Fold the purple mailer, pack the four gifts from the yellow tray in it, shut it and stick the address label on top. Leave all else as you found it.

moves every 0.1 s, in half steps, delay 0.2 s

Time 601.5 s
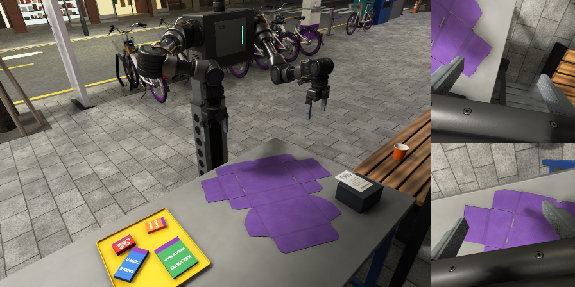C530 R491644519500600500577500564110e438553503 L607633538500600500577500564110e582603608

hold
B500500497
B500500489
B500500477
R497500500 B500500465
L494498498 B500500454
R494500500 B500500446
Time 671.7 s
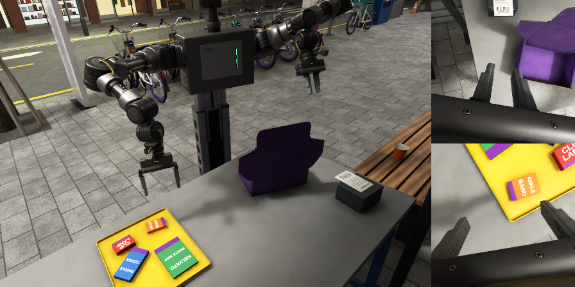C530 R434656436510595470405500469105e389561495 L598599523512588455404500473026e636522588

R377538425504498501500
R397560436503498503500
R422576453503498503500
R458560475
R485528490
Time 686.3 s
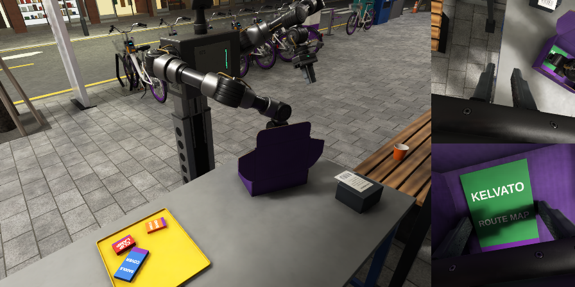C530 R561684493507596473404500472099e508584495 L603599552527588462418500443026e617522626

R499498502
hold
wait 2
R500454500
R500406500
R500374500
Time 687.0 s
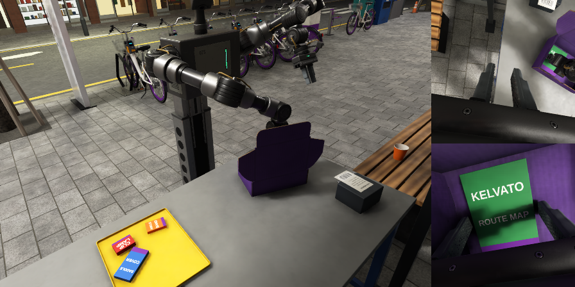C530 R561679493507596473404500472099e508583494 L603599552527588462418500443026e617522626

R492376501500500500475
R453406503e474412462 Le500500500
R412444505e458418451
R374482504e444438442
R358504498e434470436
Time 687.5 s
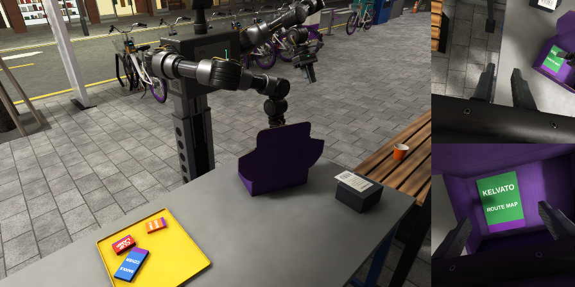C530 R551657494508596473404500472099e502562486 L603599552526588462418500443026e617522626

R355514477e419490429
R361510454e406492426
R368506433
R374500420
R382498411502504501500
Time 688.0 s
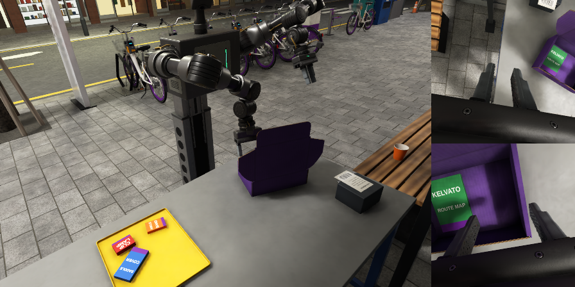C530 R518658485508596473404500472074e482557469 L603599552527588462418500443026e617522626

R384496405500508500500
R389496402500514500500
R392494398499520502500
R396494394499522502500
R397492392500524500500
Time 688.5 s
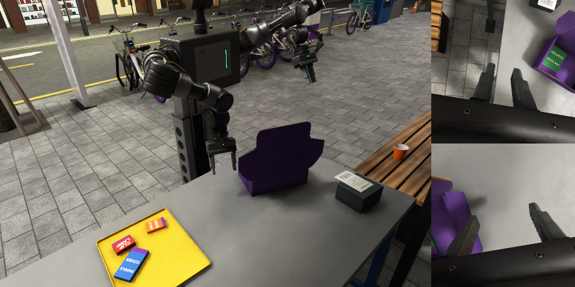C530 R493657465506596473402500480074e447557457 L603599552527588462418500443026e617522626

R399492394500524500500
R402490393500524500500
R401492391500522500500e392516511
R403492389500522500500
R403494389499524502500
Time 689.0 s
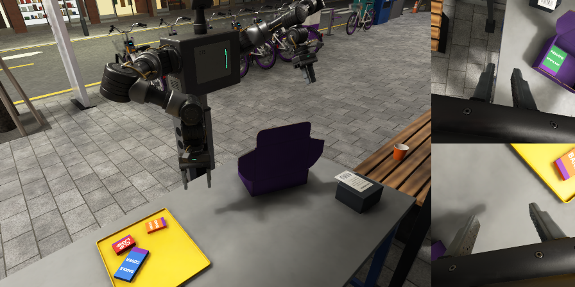C530 R469655440501596473400500499074e416558457 L603599552527588462418500443026e617522626

R401494388499524502500
R403494389499524502500
R403498389498522499500
R405502389498522499500
R403508389497522500500
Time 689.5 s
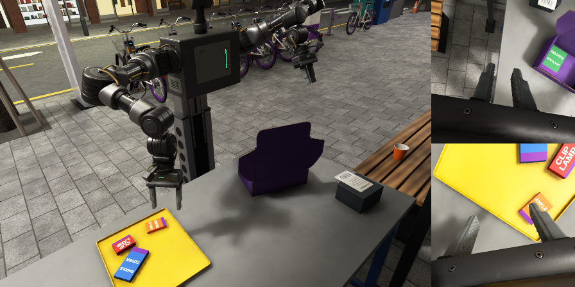C530 R442655411495596474402500520074e402561461 L603599552527588462418500443026e617522626

R406518392499518502500
R412536400499512502500
R440574426
R468604460
R493584486
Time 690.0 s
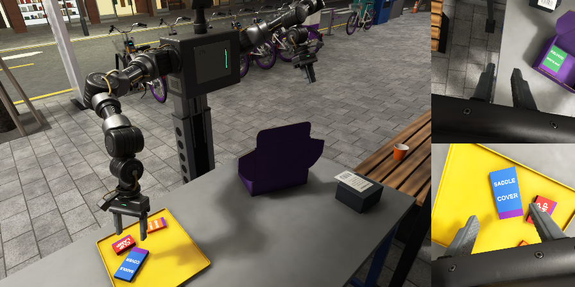C530 R422664389492596474405500531074e407568459 L603599552527588462418500443026e618522626

R501540498
R504508501
hold
hold
R503524503
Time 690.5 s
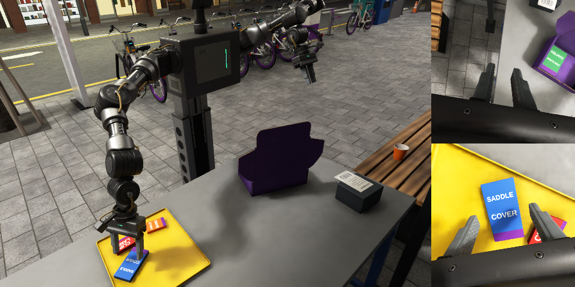C530 R421672389491596474405500531074e411575458 L603599552527588462418500443026e618522626

R503546505
R503552505
R502542501
R500530500
R499520502
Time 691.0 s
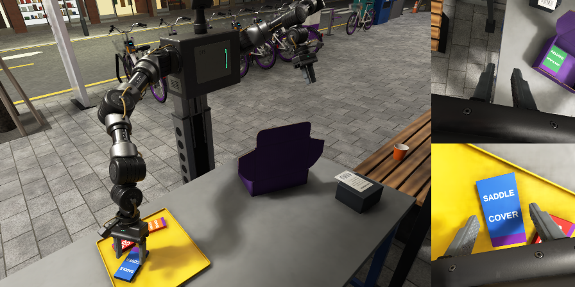C530 R422682389491596474405500531074e414581459 L603599552527588462418500443026e617522626

R502510501
hold
hold
R500498500500500500479
hold
hold
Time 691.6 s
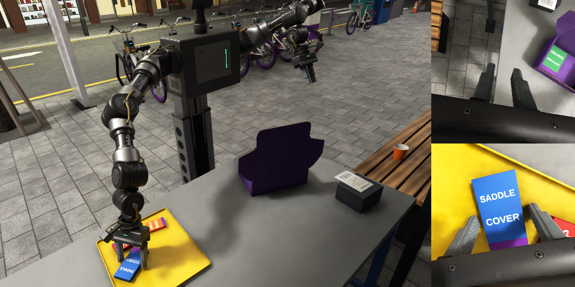C530 R422684389491596474405500531074e415583459 L603599552527588462418500443026e617522626

hold
hold
hold
R505448507500500500496
R516400521e448412500
R543388555e434402507
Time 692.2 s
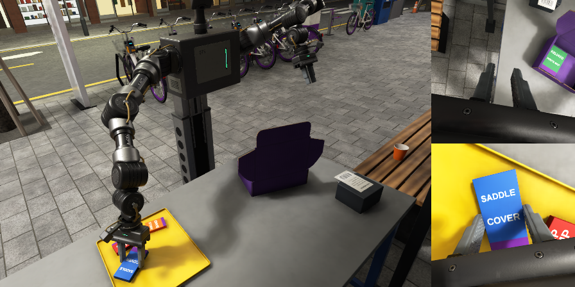C530 R422682389491596474405500531056e414581459 L603599552527588462418500443026e617522626

R566416592500496500500
R585442611500488500500
R591458616502482501500
R592470617503478500500
R592474620503476500500
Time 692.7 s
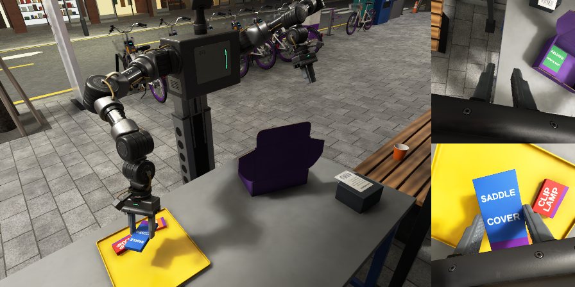C530 R438662409493596472403500525056e401566461 L603599552527588462418500443026e617522626

R591476621503476500500e528480492
R594478621502476501500
R594480621500476500500
R598482622500476500500
R597484618502476501500e601486483
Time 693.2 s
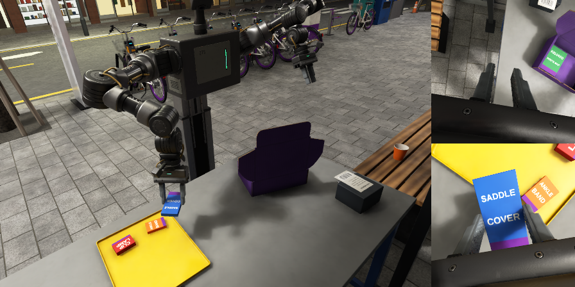C530 R460656436498596472400500506056e408562459 L603599552527588462418500443026e617522626

R598484617502476501500e617482486
R599486615503476500500e640470495
R603486613501478498500e654466507
R606490607500478500500e660474518
R609492603500478500500e663474533
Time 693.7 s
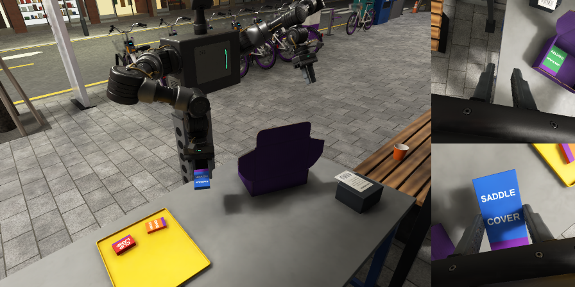C530 R482653461503596472401500488056e437556456 L603599552527588462418500443026e617522626

R617496594502480501500e662472547
R625500582502486501500e651482557
R633512560e631504558
R640522539501498498500e611520557
R635540520
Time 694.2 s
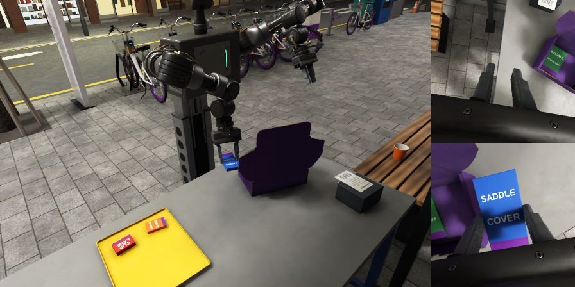C530 R514653484506596473404499473056e475552466 L603599552527588462418500443026e617522626

R620550510
R576538504
R534518500
hold
hold
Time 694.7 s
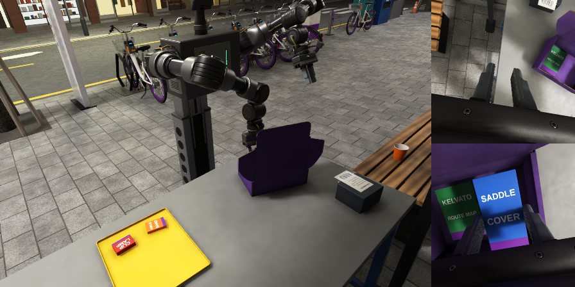C530 R537661487507596474404499473056e491560476 L603599552527588462418500443026e617522626

hold
hold
R500540500
R499580502
R497608500
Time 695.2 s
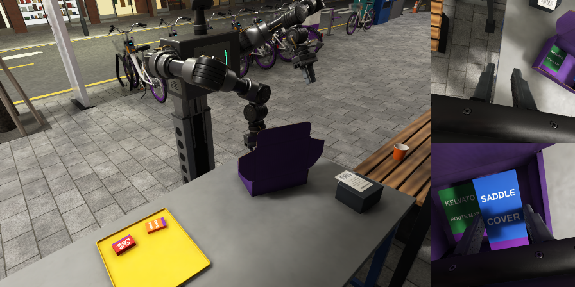C530 R537663486507596474404500473056e491562476 L603599552527588462418500443026e617522626

R498604499
R498576499
R500542500498500499511
R502514501
hold
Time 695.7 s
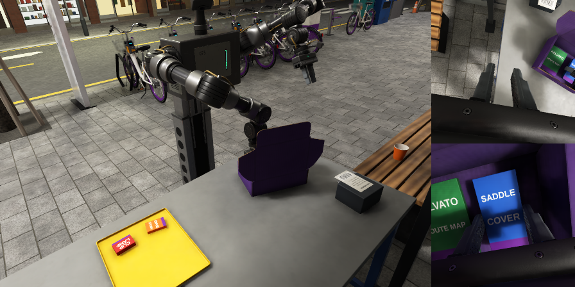C530 R537683486507596474404500473056e493578478 L603599552527588462418500443026e617522626

hold
hold
hold
R499452502e500458494
R499406502e496424489
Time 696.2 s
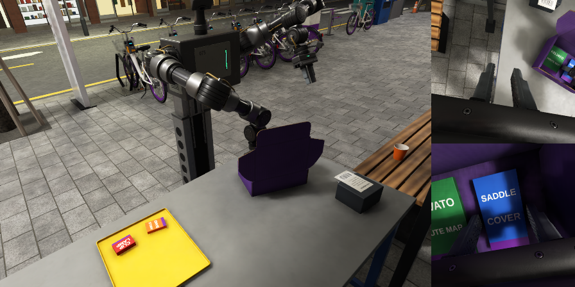C530 R537684486507596473404500473067e493579478 L603599552527588462418500443026e617522626

R501374498e492402488
R493376499500500500495e485406487
R460392495e461412475
R421418488
R386448474502506501500
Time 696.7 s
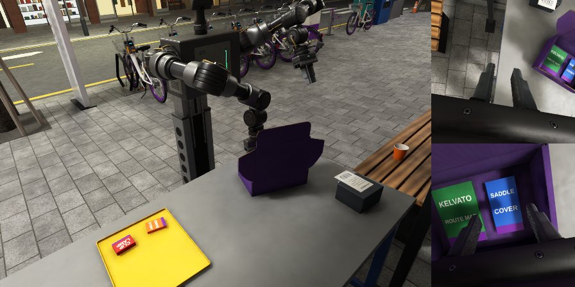C530 R535659486508596473404501473064e490558474 L603599552527588462418500443026e617522626

R372468460502512501500
R370490446502522501500
R374500433500528503500e394496452
R379504424499534502500e387496457
R381506421500534500500e379498463
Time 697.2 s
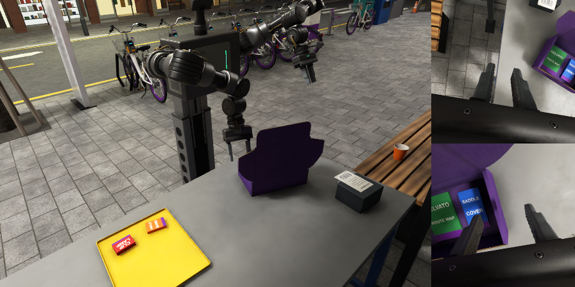C530 R509651479505596473402501482062e466552462 L603599552527588462418500443026e617522627

R382508419500534500500
R384508418500534500500
R384510418500534500500
R385510416500534500500
R386510415499534502500e377510503
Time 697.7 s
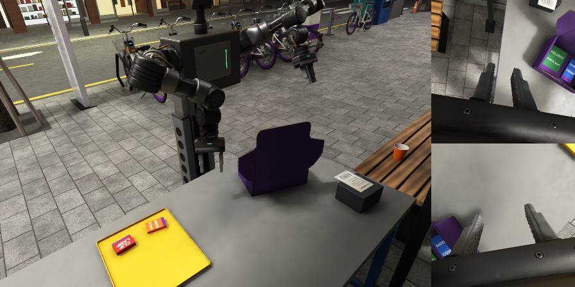C530 R481653460498596473401501510062e434553456 L603599552527588462418500443026e617522626

R388512413499534502500e389508511
R388512413499534502500
R388512413500534500500e397526520
R389512414500534500500e412532520
R388516413500534500500e425530521
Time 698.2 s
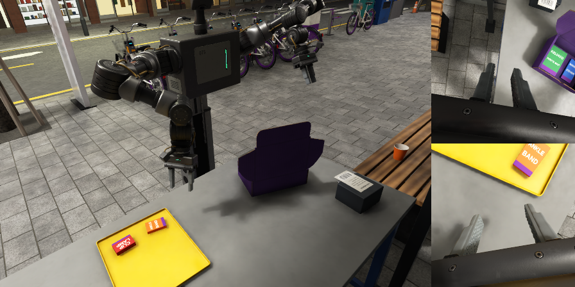C530 R451656438489596475408500540062e407557459 L603599552527588462418500443026e617522626

R389518414499534502500e442526519
R391518416499532502500e456528515
R389522414499534502500e470528511
R393530415500532500500e486522504
R410556430498530499500e508540496
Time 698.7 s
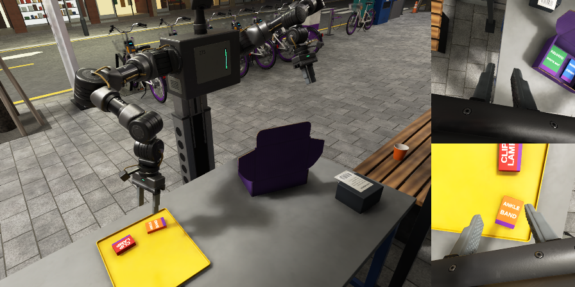C530 R426660420483596479421500562062e394564464 L603599552527588462418500443026e617522626

R439574448497522500500e523550491
R468562473499514502500
hold
hold
hold
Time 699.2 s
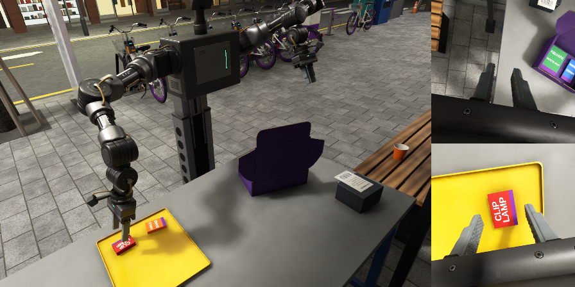C530 R409673407479596483435499576062e397572463 L603599551527588462418500443026e617522626

hold
hold
hold
R501502498
hold
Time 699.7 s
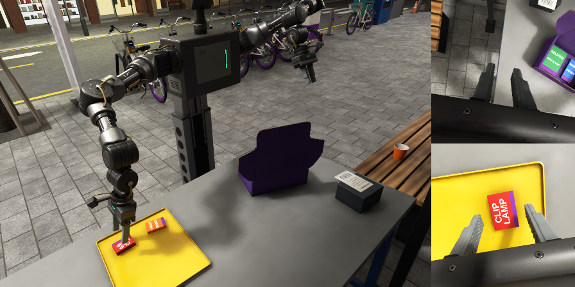C530 R409672407479596482435500576062e397572463 L603599552527588462418500443026e617522626

hold
hold
hold
R502524501500502500500
R503546503498504499500
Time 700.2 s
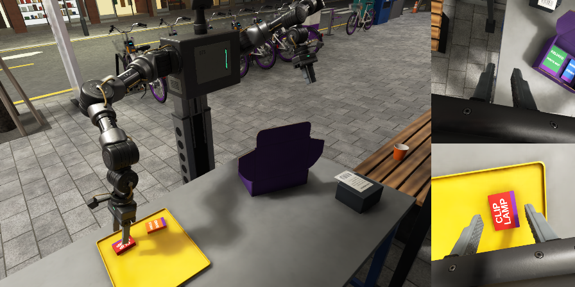C530 R410673407479596482435500576062e397572462 L603599552527588462418500443026e617522626

R505554504500504500500
R503542500
R503530500
R500520500
hold
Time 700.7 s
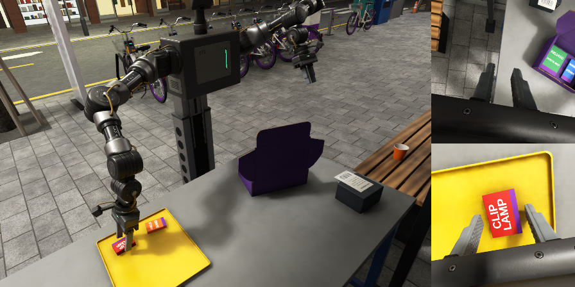C530 R410683407479596483436500577062e401578461 L603599552527588462418500443026e617522626

hold
hold
R500500500498500499479
hold
hold
hold
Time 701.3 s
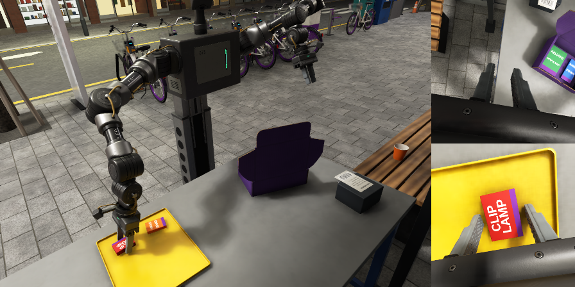C530 R410684408479596482436500577045e401578462 L603599552527588462418500443026e617522626

hold
R500500500500500500495
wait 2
R524462518
R553428540500498500500
R586422562500488500500
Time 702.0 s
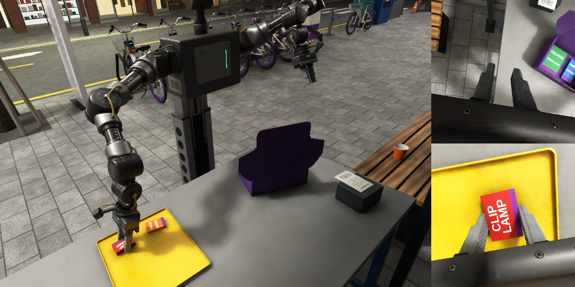C530 R413680409479596482436501577044e400577462 L603599551527588462418500443026e617522626

R603444579502476501500e507468495
R620462588502466501500e525474489
R623470590502462501500e539478485
R618474589502462501500
R621472592500462500500
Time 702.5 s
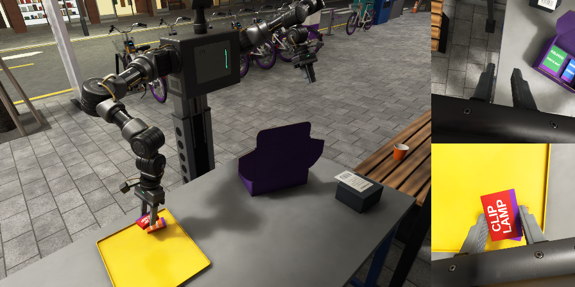C530 R436669425482596478423500563044e401569461 L603599552527588462418500443026e617522626

R620474591501462498500
R620476591503462500500e591490482
R623478590502462501500e614474483 Le500500500
R621478589500462500500e628470488
R620478588500462500500e628472498
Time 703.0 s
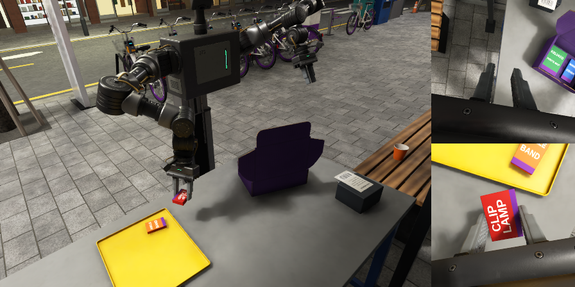C530 R468663448491596474406500533044e421566456 L603599552527588462418500443026e617522626

R620480588502462501500e637464508
R621480586502462501500e644464519
R622480588500462500500e639472528
R625480587501460498500e629486536
R623482583501460498500e623488544
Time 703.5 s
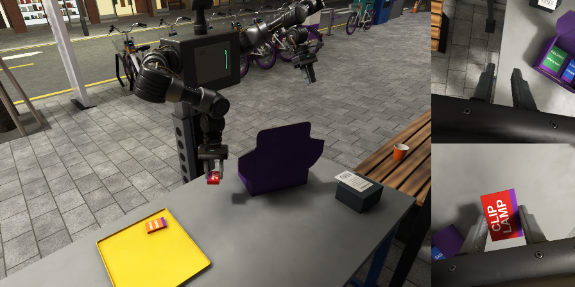C530 R494658467498596472400499505044e454559458 L603599552527588462418500443026e617522626

R623482580500462500500e625470556
R626484577500464500500e619470564
R631486574500474500500e614484570
R635490569501484498500e603502571
R638498554e600508579
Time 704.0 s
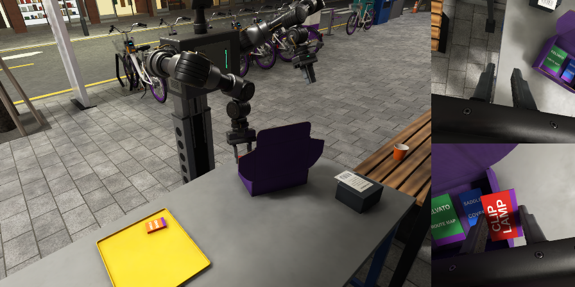C530 R529654487506596473403499475044e484554471 L603599552527588462418500443026e617522626

R639510536
R634530518
R619546508e568562571
R572540501e541550545
R531520497e516528519
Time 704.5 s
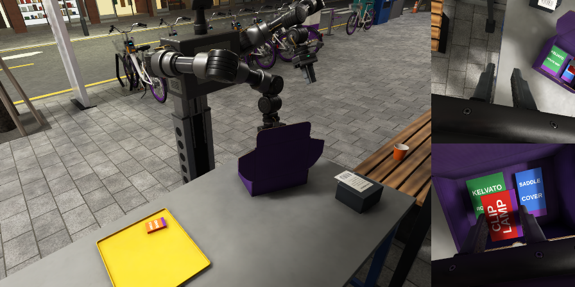C530 R560660493507596474404499473044e505561489 L603599552527588462418500443026e617522626

hold
hold
hold
hold
R501536498
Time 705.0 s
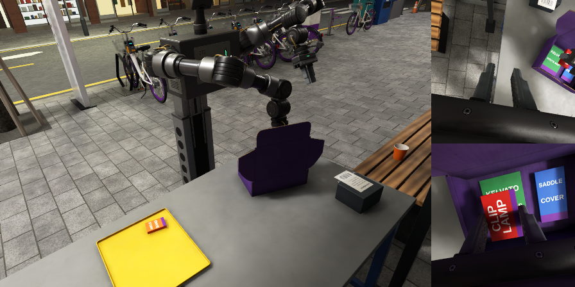C530 R561661493508596474404500473044e507564491 L603599552527588462418500443026e617522626

R500572500
R499598502
R500592500e500582513
R500570500
R498540499500500500510
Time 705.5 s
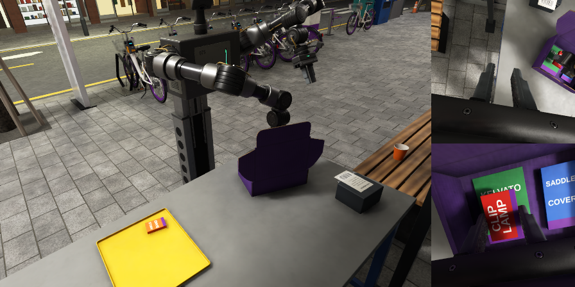C530 R561677493507596474404500473044e509577494 L603599552527588462418500443026e617522626

R500514500
hold
R500500500
hold
hold
hold
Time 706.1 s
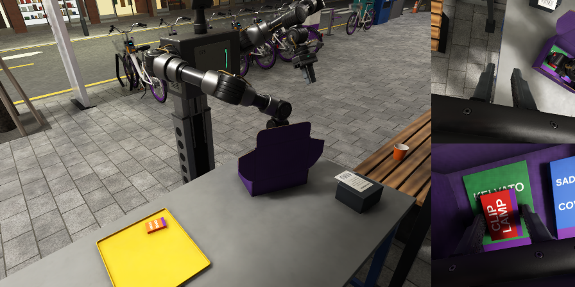C530 R561682493507596474404500473054e508582495 L603599552527588462418500443026e617522626

hold
R499498502
hold
R497498500
hold
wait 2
